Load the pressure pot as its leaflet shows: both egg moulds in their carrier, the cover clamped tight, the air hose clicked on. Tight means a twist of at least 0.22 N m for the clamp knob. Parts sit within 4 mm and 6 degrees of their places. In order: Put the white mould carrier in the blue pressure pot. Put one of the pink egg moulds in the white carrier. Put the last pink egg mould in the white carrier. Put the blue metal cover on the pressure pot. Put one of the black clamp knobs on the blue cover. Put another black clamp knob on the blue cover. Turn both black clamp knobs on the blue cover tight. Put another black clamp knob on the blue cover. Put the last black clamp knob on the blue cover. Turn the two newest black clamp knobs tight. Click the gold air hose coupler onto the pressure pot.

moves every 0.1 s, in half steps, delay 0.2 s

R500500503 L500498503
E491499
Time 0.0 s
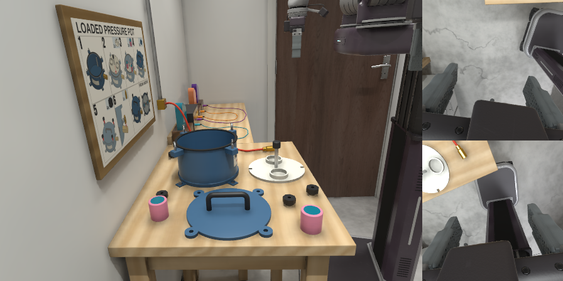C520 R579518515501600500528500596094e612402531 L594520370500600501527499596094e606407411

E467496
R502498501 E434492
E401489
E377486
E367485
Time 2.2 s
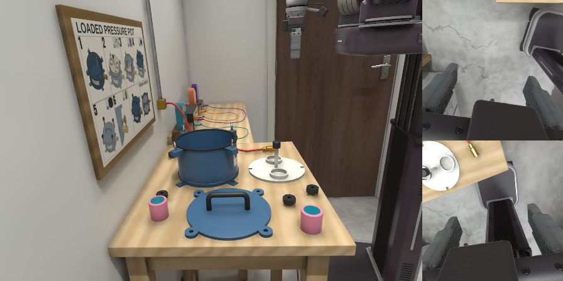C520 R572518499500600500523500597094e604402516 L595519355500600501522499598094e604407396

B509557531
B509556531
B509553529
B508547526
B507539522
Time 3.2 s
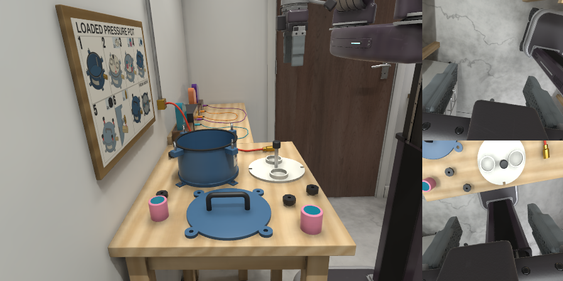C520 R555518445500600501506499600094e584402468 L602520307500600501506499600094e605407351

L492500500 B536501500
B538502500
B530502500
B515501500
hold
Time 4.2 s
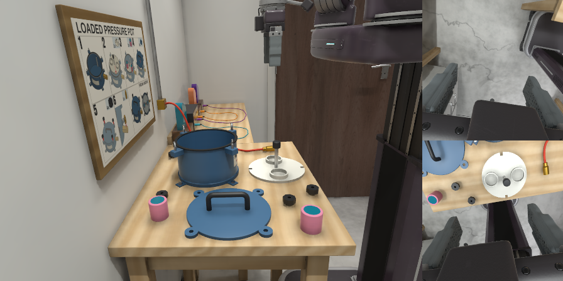C520 R541518446500600500506500600094e568402468 L587519308499600501506499600094e588407350

hold
hold
hold
R504502502 L504502502
R500518502e500518498 L498516502e500520498
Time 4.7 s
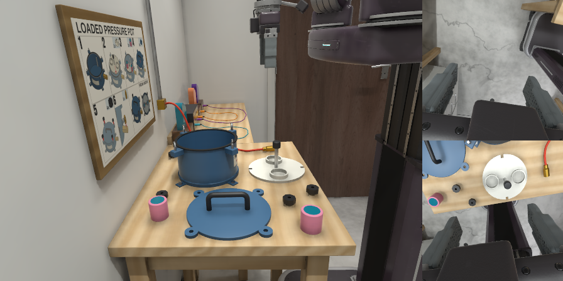C520 R539518446500600500506500600094e568402468 L585520307500600501506499600094e588407351

R498532502e502534500 L496530502e500534500
R498536502e502538502 L498534502e500538502
R498526502e502530500 L500526502e500530500
R502512504 L502512502
hold
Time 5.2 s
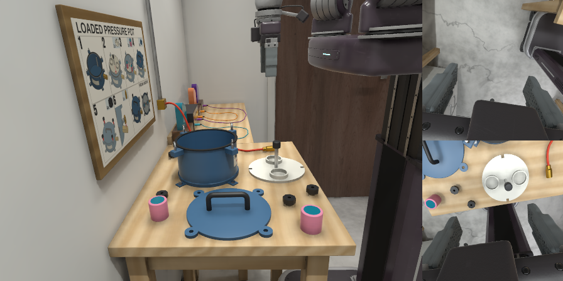C520 R538526446501600501506499600094e568409468 L585527307500600501506499600094e588414350

hold
hold
hold
R504526508500512500494 L488518529500490500500
R511554515500524500487 L475540556500480500496
R515572521500530500500 L466554574500474500500
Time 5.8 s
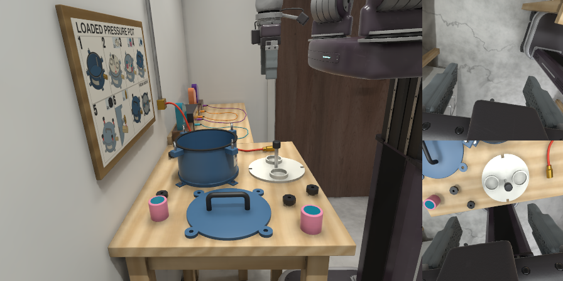C520 R539528446501600501510499600094e566410467 L584529309500600501503499600094e587415350

R517580523498534500479 L463558582500470500497
R520586525498538500500 L461562586500468500500
R520586525500538502492 L461562586500468502500
R519584523500538502500 L463562586500468502500
R519584523498538502492e450576471 L463564586500468500495e441546478
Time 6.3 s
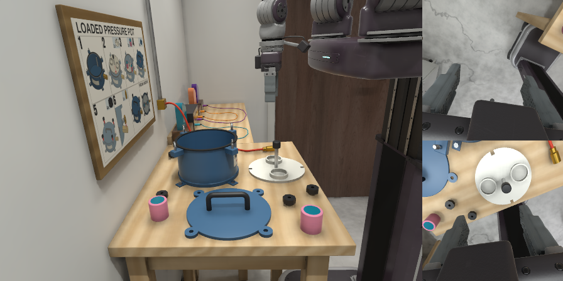C520 R543548451501600500538499593065e554424460 L575543328501600501478499598087e578420349

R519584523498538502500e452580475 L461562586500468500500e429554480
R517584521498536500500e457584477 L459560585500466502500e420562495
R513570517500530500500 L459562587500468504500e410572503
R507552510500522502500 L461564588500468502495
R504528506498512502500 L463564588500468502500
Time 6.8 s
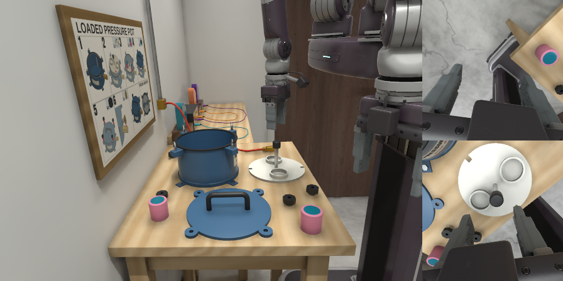C520 R548572457501600500569499573057e542445453 L563563353501600500447500585082e557436346

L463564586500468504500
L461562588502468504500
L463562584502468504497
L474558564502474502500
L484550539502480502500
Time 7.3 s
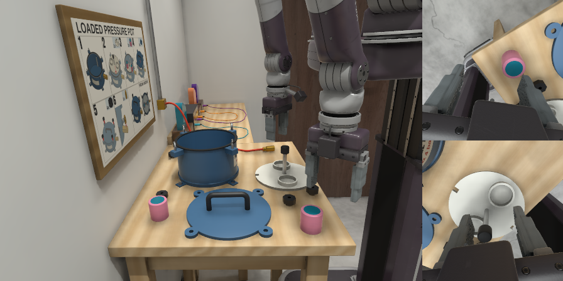C520 R548576457500600500572500569057e541449453 L554578374501600500426501567074e530457365

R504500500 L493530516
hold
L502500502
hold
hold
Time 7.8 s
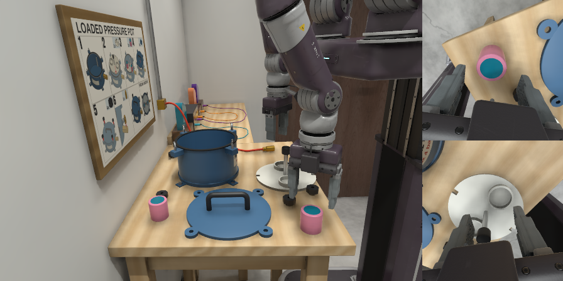C520 R548576457500600500572500569057e541449452 L551587380500600500418500558074e526465372

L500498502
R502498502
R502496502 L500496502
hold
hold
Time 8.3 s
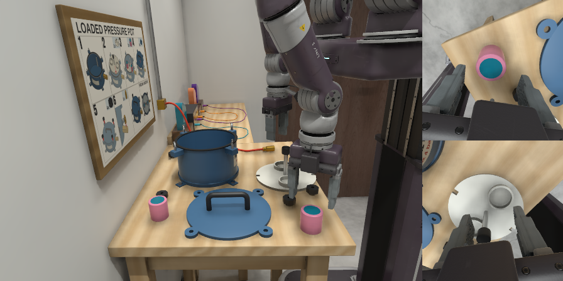C520 R548576457500600500572500569057e541449453 L550587381500600500418500558074e526465372

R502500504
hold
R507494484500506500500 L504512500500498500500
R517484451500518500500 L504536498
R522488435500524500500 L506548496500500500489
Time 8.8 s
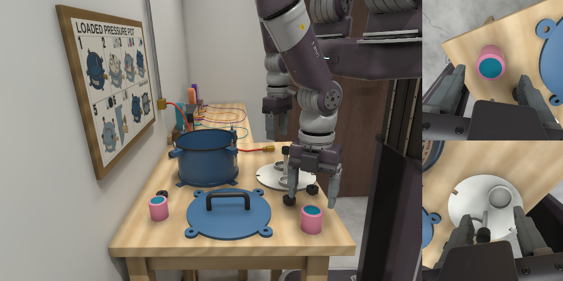C520 R549575456500600500573500568057e542449451 L550588381500600500418500557074e526466372

R522504441500524500500 L504546496
R516512461500518500500 L502534500
R507508486 L500516502
L502504504
hold
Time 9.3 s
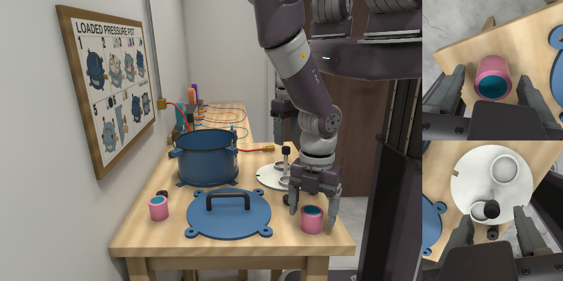C520 R553575443500600501584500554057e551448441 L551599380500600500418500557074e525477370

L502498502
hold
L502498500498498502460
L500498502498500500460
L502498502500500500490
